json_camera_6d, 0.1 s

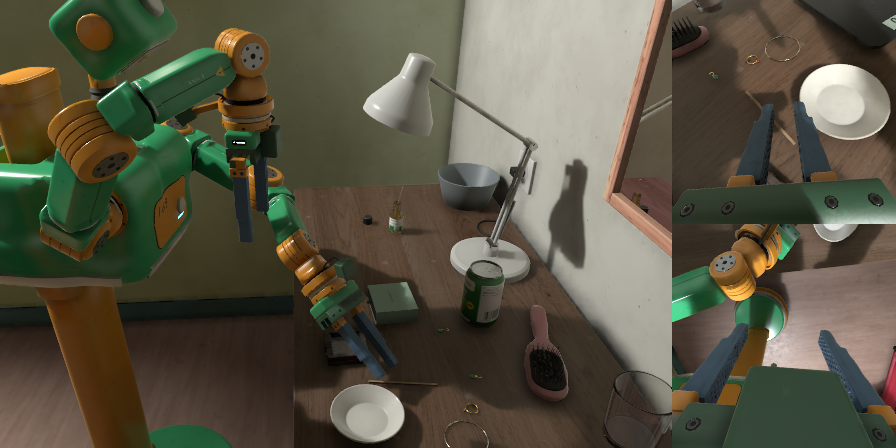R -116 -9 756, -1 88 48, -13 48 -87, 80. L 75 221 831, 60 78 -17, -66 37 -65, 22. Camera 640, 0 -88 -48
{"right": {"position": [-0.116, -0.009, 0.756], "rotation": [0.992, 0.066, -0.107, -0.125, 0.478, -0.869], "gripper": 0.080}, "left": {"position": [0.075, 0.221, 0.831], "rotation": [0.443, -0.501, -0.744, -0.663, 0.375, -0.648], "gripper": 0.022}}

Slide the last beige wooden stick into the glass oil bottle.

{"right": {"position": [-0.116, -0.009, 0.756], "rotation": [0.992, 0.066, -0.107, -0.126, 0.477, -0.870], "gripper": 0.080}, "left": {"position": [0.077, 0.222, 0.835], "rotation": [0.451, -0.504, -0.737, -0.650, 0.381, -0.658], "gripper": 0.022}}
